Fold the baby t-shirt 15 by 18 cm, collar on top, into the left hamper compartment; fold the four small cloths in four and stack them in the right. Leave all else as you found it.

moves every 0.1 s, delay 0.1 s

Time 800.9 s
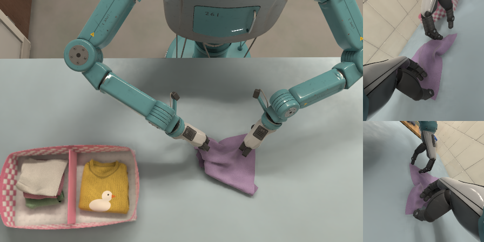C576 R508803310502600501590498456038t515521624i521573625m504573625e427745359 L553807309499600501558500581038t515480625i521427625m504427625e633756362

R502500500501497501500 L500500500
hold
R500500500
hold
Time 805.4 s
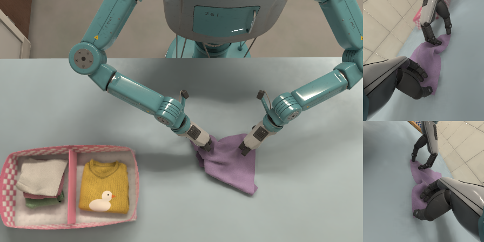C576 R510809311500600501581500441035t515522625i521572625m504572626e428748360 L554809309499600501565500576026t515473624i522431625m504432625e634756363

R500504501501500501500
Li499499500
L501504501501500499500
Rt501500499
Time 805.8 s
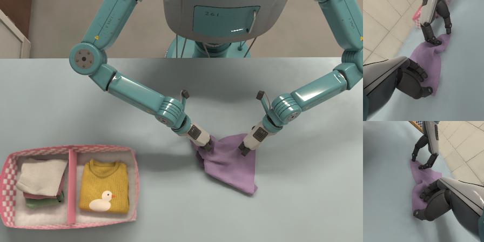C576 R510809311500600501581501441035t515522625i521572625m504572625e429748360 L554809309499600502565499576027t515474624i521431625m504432625e633756362

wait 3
Rt500500501i500499501m500500501 Lt500499500i500500501
Rt500503500i500496500m500496500 Lt501491498i500506500m500503500
R499504500i500495500 Lt502480494i500512497m500506498
Rt500504500i500494500m500495500 L501504500t503471489i500519494m500510497
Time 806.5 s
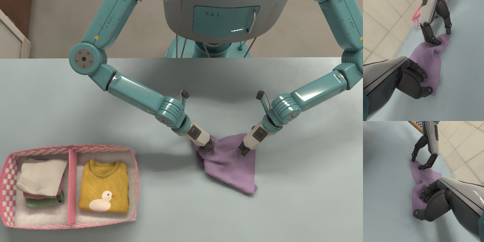C576 R510809311500600501581500441031t516523624i521570626m504570625e429748360 L554809309500600502565499576020t516469623i521433625m504434625e633756362

Ri500495500m500496500 L501503500i499516494m500509497
R498505501t500503500i500495500m500496500 Lt501487495i499510497m500507499
Rt499503500i500494500m500495500 Lt498515507i500494504m500497504
R500500500500500500500t499504500i500495500 Lt499512507i501495504m500498504
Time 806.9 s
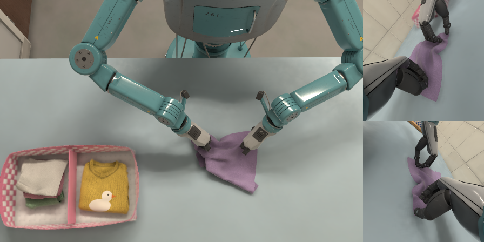C576 R510809311500600501581500441024t516526624i521564625m504565625e429748360 L554810309500600503565498576000t516452618i520443622m504444622e633756362

Ri500495500m500495500 Lt499508505i501497503m500500503
Rt500504500i500494500m500495500 Lt500499501i501501501m500503501
Rt500504500i500494500m500495500 Lt500495500i500503500m500504500
Rt500504500i500494500m500495500 Lt500495500i500504500m500505500
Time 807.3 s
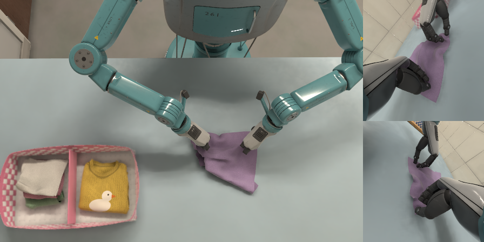C576 R510809311500600501581500441012t515531624i521557626m504559625e429748360 L554809309500600502565498576002t515461624i521443625m504444625e633756362

Rt500504500i500494499m500495500 Lt500496500i500504500m500504500
Rt500504500i500494499m500495500 Lt500495500i500504500m500504500
Rt500504500i500495499m500495500 Li500504500m500505500
Rt500504500i500496499m500495500 Lt500495500i500505500m500505500
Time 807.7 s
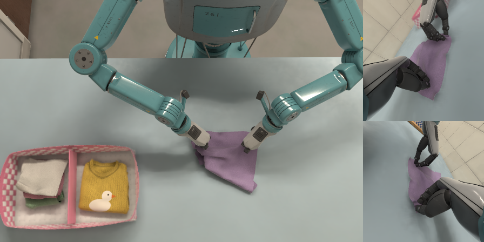C576 R510809311500600501581500441002t515535624i521550625m504553625e429748360 L554809309500600503565498576000t515458625i521447625m504449625e633756362

Rt500505500m500495500 Li500506499
Rt500507500m500495500 Lt500493498m500503499
Rt501511497i499493498m500496498 Lt502480493i498514495m501507497
Rt502524491i498485493m500492495 Lt503469487i497520491m501510495
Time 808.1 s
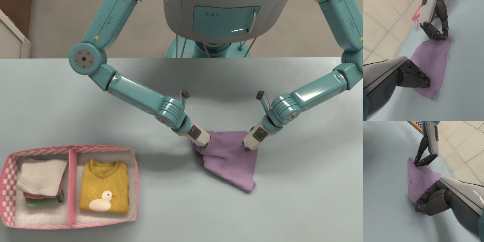C576 R510809311500600501581500441000t515535626i522550626m504550627e429748360 L554809309500600503565498576000t515457626i522448626m504452626e633756362

Rt504534484i496477489m501487493 Lt504465483i497523489m501511494
Rt505535484i498476488m501487493
hold
hold
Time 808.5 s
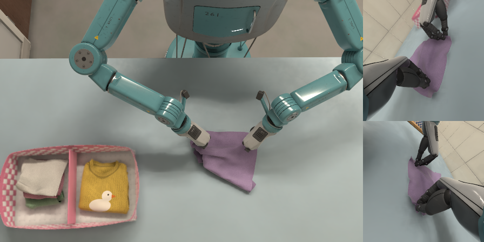C576 R510809311500600501581500441000t515536625i521549625m505549626e429748360 L554809309500600503565498576000t514454625i522450626m504455625e633756362

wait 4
Rm498488493
hold
hold
hold
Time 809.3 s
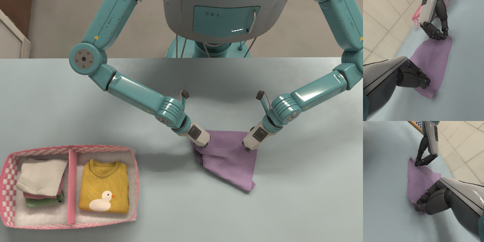C576 R510809311500600501581500441000t515535626i521549625m506549626e429748360 L554809309500600502565498576000t514454625i521450626m504455625e633756362

Rt504536483m499488493
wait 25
R500502499
hold
hold
hold
hold
hold
hold
hold
hold
hold
hold
hold
R501500500 L500500500
R502499500 L500496500t504479490i498514493m500501497
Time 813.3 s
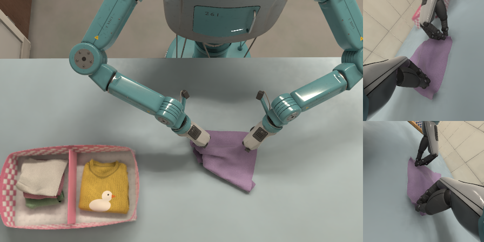C576 R510809311500600501581501441000t515535626i521549625m506548626e429748360 L554809309500600503565498576000t514453625i521450626m504455625e633756362

R503496499 L500492500t502505499i500495499m499488500
R503494500 L501491500t502524501i500478501m500470502
R504494500 L500494500t501529501i501475500m499471503
R504495500 Lt500526500i500480500m501484500
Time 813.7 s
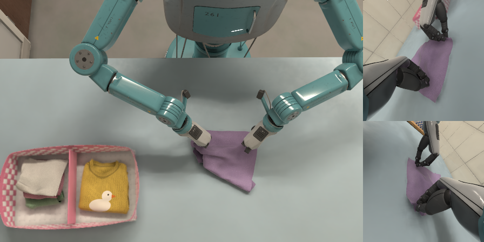C576 R511807311500600501581501441000t515535626i521549625m506548626e429748359 L554806309500600503565498576014t515465625i521437626m503435626e633755362

R504496500 L500499500i500490499m501492499
R504498500500501500500 L501499501
R504499500
R504499500500501500500 L501500501
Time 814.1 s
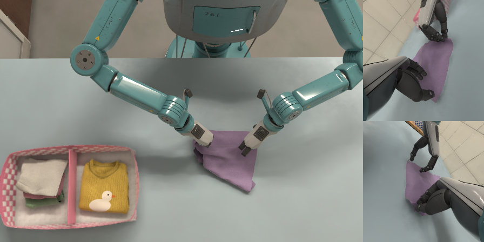C576 R513806311500600501580500441000t515535626i521549625m506548626e430748358 L554805309500600503565498576047t515484624i522422626m504422626e634754362

R504498500500502500500 L501500502500500501500
R504498500499503500500
R504499500 L501500501
R503500500500502500500 L501500501499500500500
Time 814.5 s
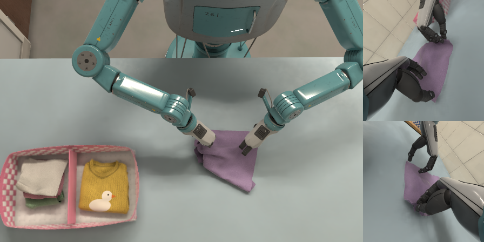C576 R515805311500600500579500438000t515535626i521549625m506548626e431748358 L555805310499600503565498576048t515485624i522421626m504422626e634754362

R503500500500502500500 L501500501
R503499500500502500500 L501500501
hold
R501500500
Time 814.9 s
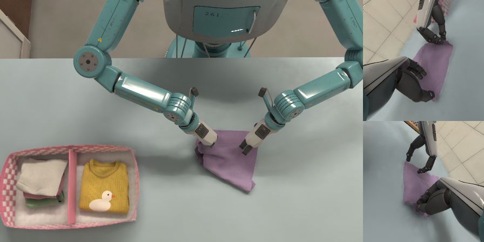C576 R516805311500600500577500436000t515535626i521549625m506548626e432749357 L555805310499600502565499576048t515485624i522421626m504422626e635754363

hold
hold
L500501500500501500500
L500501499500503500500
L500502498500505500500
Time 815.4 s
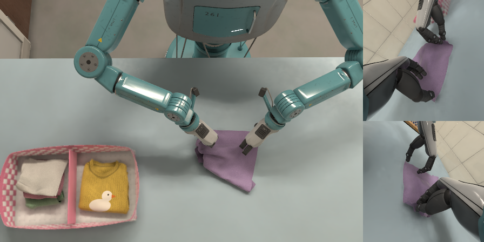C576 R516805311500600500577500436000t515535626i521549625m506548626e432749357 L555805310499600502566499576048t515485624i522421626m504422626e635754363

L500503498500507500500
L500504498500506501500
L500504498500505501500
L501505499
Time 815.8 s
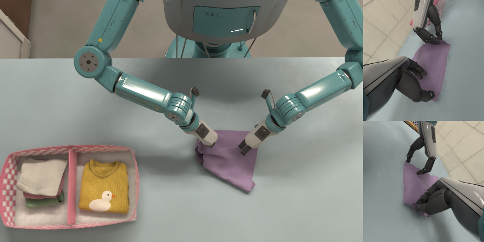C576 R516805311500600500577500436000t515535626i521549625m506548626e432749357 L555807310499600502572500570048t515485624i522421626m504422626e635754363

L500504500
L500503500
hold
hold
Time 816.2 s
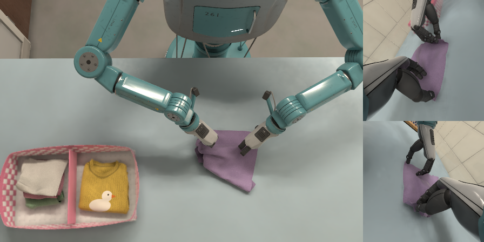C576 R516805311500600500577500436000t515535626i521549625m506548626e432749357 L555808309499600502573500568048t515485624i522421626m504422626e635754363

hold
L500501500
L500502500
L500503500
hold
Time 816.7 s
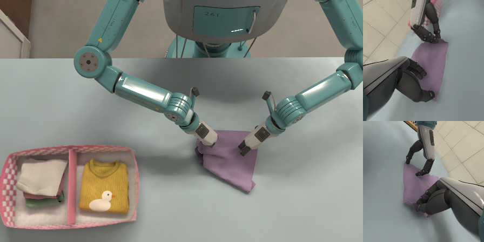C576 R516805311500600500577500436000t515535626i521549625m506548626e432749357 L555809309499600502573500568048t515485624i522421626m504422625e635755363

L500503501
Lm500499500
L500504501
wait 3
Li499500500
Lm500498501
hold
hold
Lt501495501i500505500m500504501
Lt500495500m500505500
Li500505500m500505500
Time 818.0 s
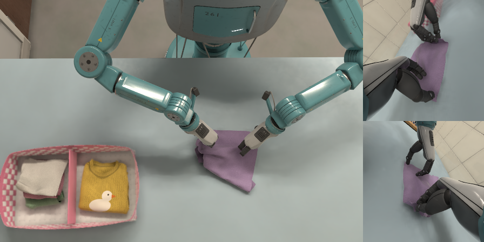C576 R516805311500600500577500436000t515535626i521549625m506548626e432749357 L555809309498600501573500569045t515484625i521424626m504424625e635755363

Lt500495500i500505500m500505500
L501504500m500504500
Lt500496500
Lt500499500m500501500
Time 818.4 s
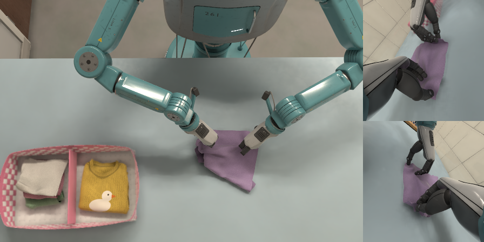C576 R516805311500600500577500436000t515535626i521549625m506548626e432749357 L555809309499600502573500568036t515480625i521429626m504430625e635755363

Lt501487497i500508498m500504499
Lt502477494i500515496m500507498
Lt502476493i500516495m500508497
Lt501488497i500508498m500505499
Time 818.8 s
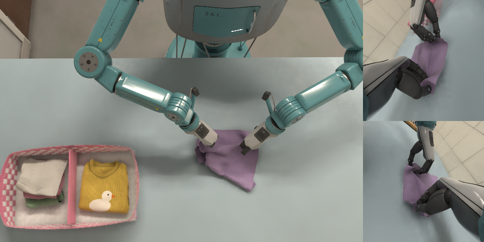C576 R516805311500600500577500436000t515535626i521549625m506548626e432749357 L555810309499600502573500568006t516460620i521443622m504437623e635755363

Lt500501501i500500501m500502501
L500502500t499506503i500498502m500500502
L500503500t499507503i500498502
Li500498502m500499502
L501504501t500505502i500497502
L501505501
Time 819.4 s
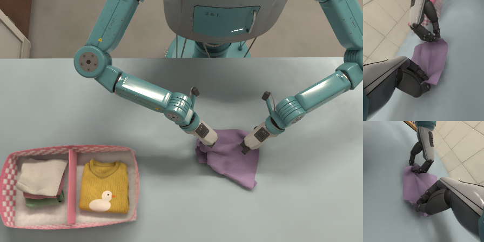C576 R516805311500600500577500436000t515535626i521549625m506548626e432749357 L555809309498600501573500568008t516464622i521443624m504440624e635755363

Lm500499501
Lt500504501
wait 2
L501505501t500498500i500501500m500501500
L501504501t501487496i500507497m500505499
Lt502478491i499514494m500508497
L500503500t503478490i499514494m500508497
L500502500t502480491
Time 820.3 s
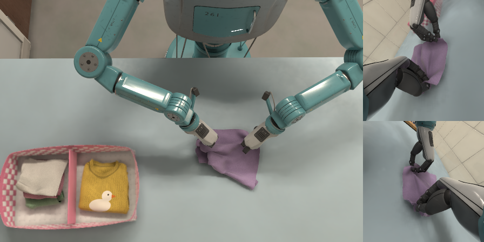C576 R516805311500600500577500436000t515535626i521549625m506548626e432749357 L555809309499600502573500568000t516460621i520446623m504446622e635755363

Lt503480491i500514494
Lt503479491i500515494m500504499
hold
Lt503478490i501517493m501504499
L501503500m501505499
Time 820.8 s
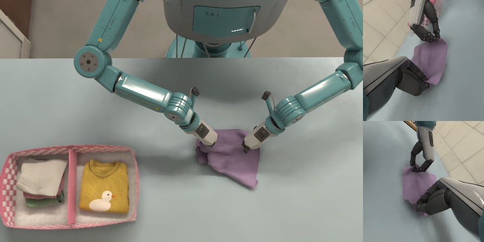C576 R516805311500600500577500436000t515535626i521549625m506548626e432749357 L555809309498600502573500568000t515459622i519446624m505448623e635755363

Lt504477490
Li501518493m500505498
Lt503476489
Li501519492m500506497
Lt504475488
hold
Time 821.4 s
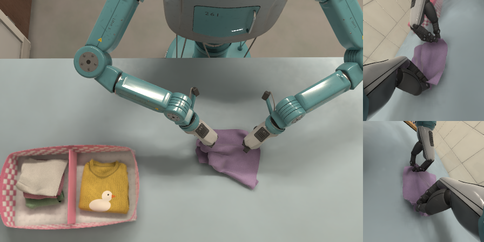C576 R516805311500600500577500436000t515535626i521549625m506548626e432749357 L555809309498600501573500568000t515460623i518446624m504449623e635755363

Lt502474488
hold
hold
Li496519491m500503499
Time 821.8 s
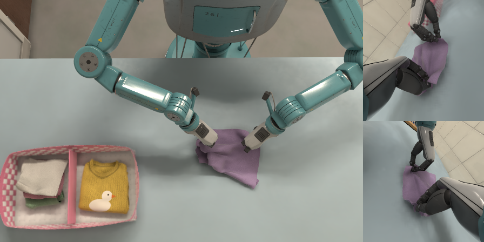C576 R516805311500600500577500436000t515535626i521549625m506548626e432749357 L555809309498600501573500569000t518459623i523446625m504453621e635755363

Lt501474487
R500500500 L500503501
R500499500500501500500 L500501501500500499500
R499497499 L500498501500501499500
R498495498499501500500 L500494500t501473487i496520491
R497493498499501500500 L500489500499501499500
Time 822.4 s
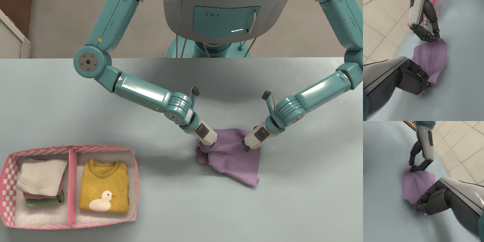C576 R516804311500600500576500435000t515535626i521549625m506548626e432748357 L555808309499600502573499568000t518459623i523446625m504454621e635754363

R497491498500502501500 L499485500499501499500
R496490498500502501500 L499483500499501499500i497521490m501503499
R497490497500502500500 L499482500
R496489497 L499482500t501472487
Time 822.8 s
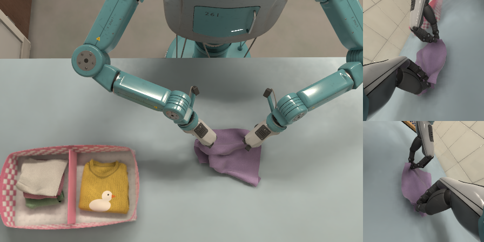C576 R515800310500600499575500433000t515535626i521549625m506548626e431747357 L555802310501600500574499567000t517459623i521446625m504454621e635752362

R497487497500501500500 L499482499
R497484497500501500500 L500481498i499522490
R498481496500501500500 L500479497
R498479496500501500500 L499477497500499500500t502472486m500504498
